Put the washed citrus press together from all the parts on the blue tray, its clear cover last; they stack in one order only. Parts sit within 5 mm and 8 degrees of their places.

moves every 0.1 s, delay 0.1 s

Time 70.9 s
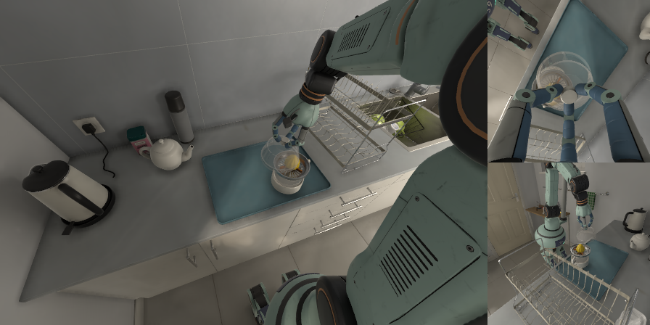C550 R536597357478598502468490594022t500481646i517510646m484510646e544508273

R525509512
R515509507500501500500
R506505503
hold
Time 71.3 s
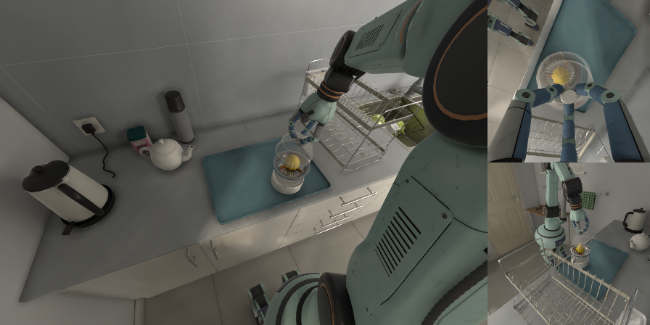C550 R546600361478598503472491595022t500481646i517510646m484510646e546510278

R500500500500500499500
hold
hold
R500504500
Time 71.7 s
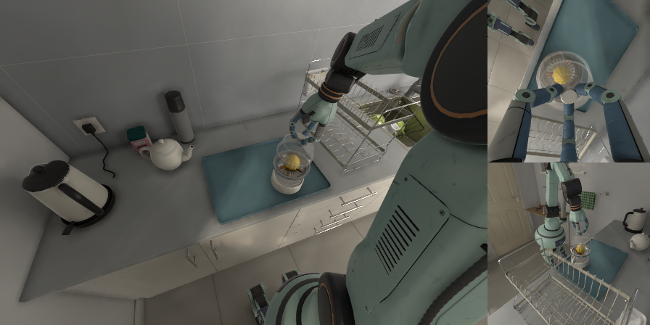C550 R546601361479598503472491595022t500481646i517510646m484510646e546510278

R501509500500500501500
R502514500500500503500
R503516500500500504500
R504518500500500504500
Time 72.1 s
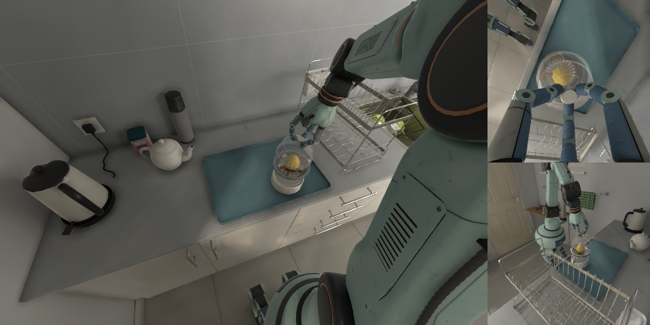C550 R546604361477597503472490595022t500481646i517510646m484510646e546510279

R504518500500500504500
R502515500500500503500
R502511500500500502500t500514493i484488490m513492493
R503506499t500511495i486489493m510494496
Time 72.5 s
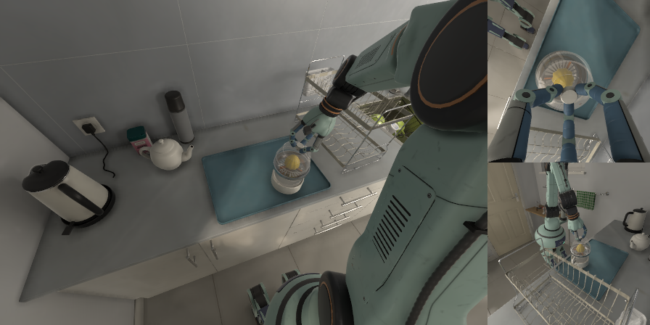C550 R547612361471596503472489595022t500481646i517510646m484510646e548512284

R505503499500500501500
R504502500m510494495
R503502500500500500500i486489492
R501502500500500498500
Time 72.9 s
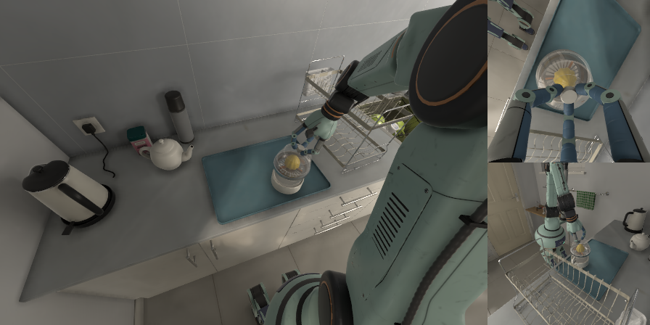C550 R549614361470595503473489595023t500481646i517510647m483510646e549512284

R499503500500500497500t500512494i485489491m512493494
R497503500500500496500t500514493i484488490m514492493
R495503500499500495500t500516492i482487488m515491491
R494503501499500494500i481486488m516490491
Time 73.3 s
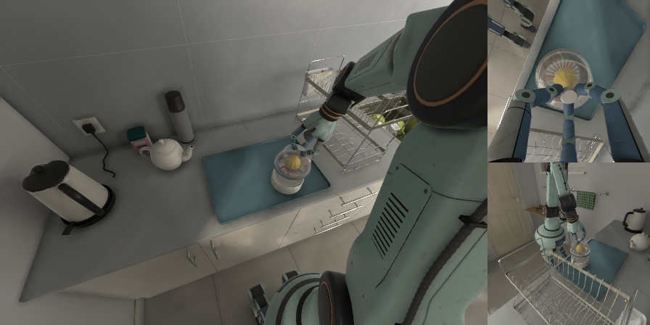C550 R549615361475597502472490595022t500481646i517510646m484509646e548512284

R494504501500500495500
R495503500500500497500m516491491
R497502500500500498500
hold
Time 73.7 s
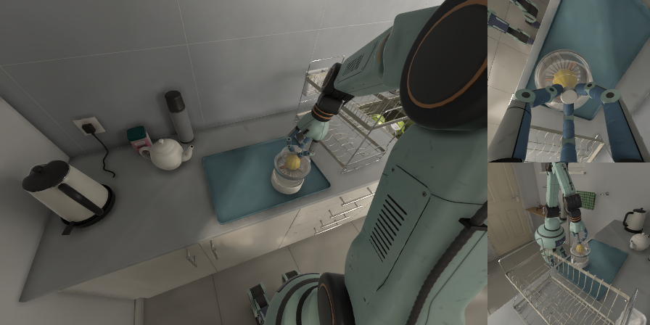C550 R546616361481598502471493596022t500481646i517510646m484509646e546512284

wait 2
Rt500508496i490493495m508495496
R500501500t500499500i499500500m500499500
Rt500498500i502501500m498501500
Rt500496500i503502500m497502500
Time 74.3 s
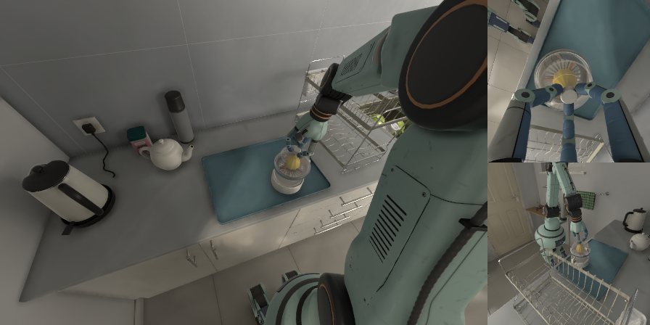C550 R546616361481598502471493596024t500480646i518510647m483509646e546512284

Rt500493500i506504500m493504500
Rt500493500i506504499m493504500
Ri504502500m493504501
Rt500496500m495503501
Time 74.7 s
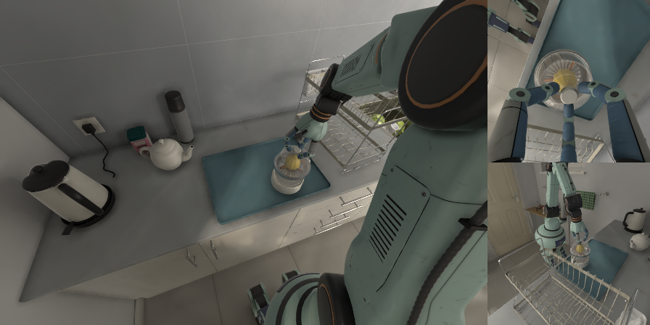C550 R546617361481598502471493596036t500474646i523513646m479512645e546512284

R500496500t500498500m495503501
R501489499t500500501
R502481498501500500500t500501500m499501501
R503475495504500500500t500501500m501499500
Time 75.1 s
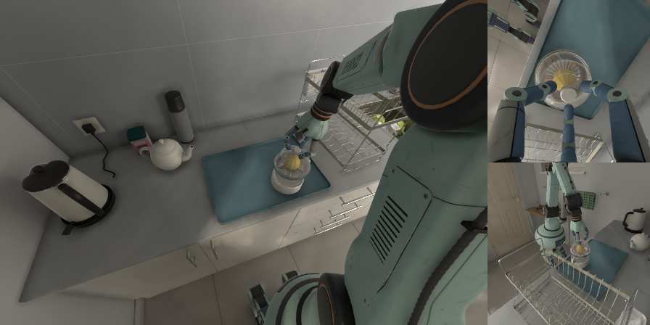C550 R546614361481598502471493596043t500470646i525514647m473515646e546512283

R504475493508500500500m502499500
R504479491512500500500
R504482490515500501500
R504484489516500501500
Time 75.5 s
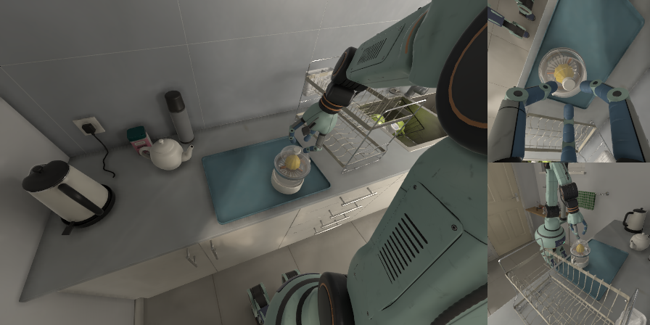C550 R548603358481597516471479593042t500471646i525514647m474515647e544507267

R505486488516500500500
R505486487515500500500
R505488488511500500500
R505490490506500500500
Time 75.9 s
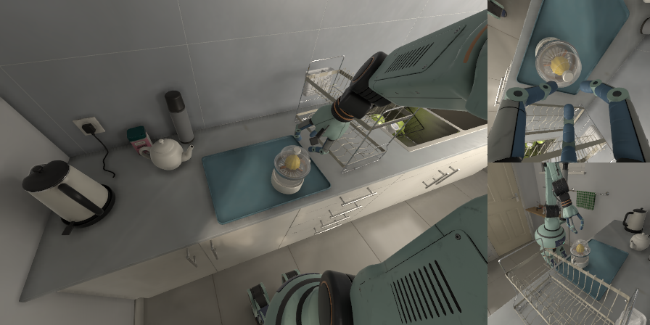C550 R550596353481590538472458586042t500471646i525514647m475515646e541505251

R503494494503500501500
R502497498
hold
hold
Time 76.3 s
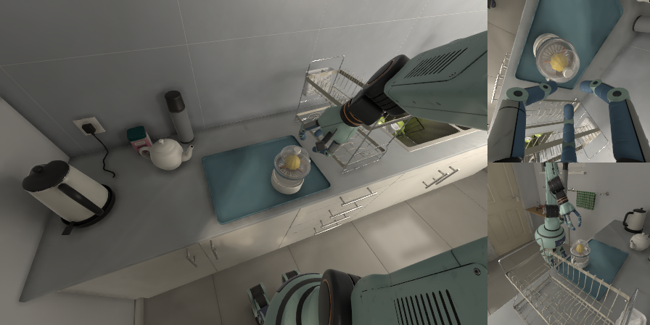C550 R551594351480589542472454584042t500471646i525514647m475515646e539505248

hold
hold
hold
hold
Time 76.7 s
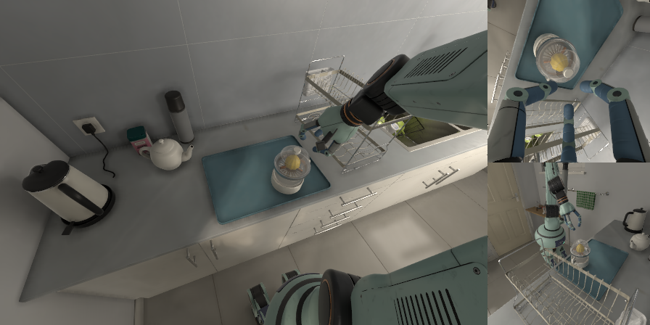C550 R551594351480589542472454584042t500471646i525514647m475515646e539505248

hold
hold
hold
hold
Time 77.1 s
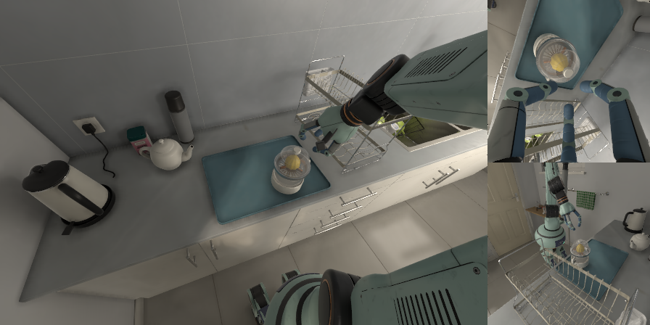C550 R551594351480589542472454584042t500471646i525514647m475515646e539505248

done
